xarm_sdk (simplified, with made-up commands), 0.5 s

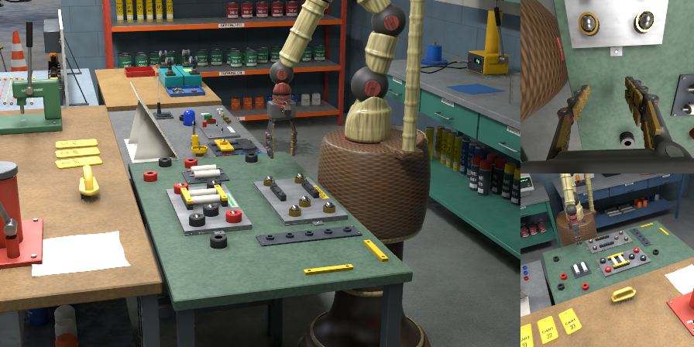R 322 -83 89, 0 1 -100, 100 -5 -1, 68. Base. Camera 1176 2330 832, -29 -91 -31, -95 31 0
arm.set_servo_cartesian([322.5, -82.6, 88.6, -179.7, -0.7, 87.0])
arm.set_gripper_position(436)
base.move(0.0, 0.0, 0.0)

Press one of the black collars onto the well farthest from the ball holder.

arm.set_servo_cartesian([347.3, -199.7, 88.6, -179.7, 0.1, 87.0])
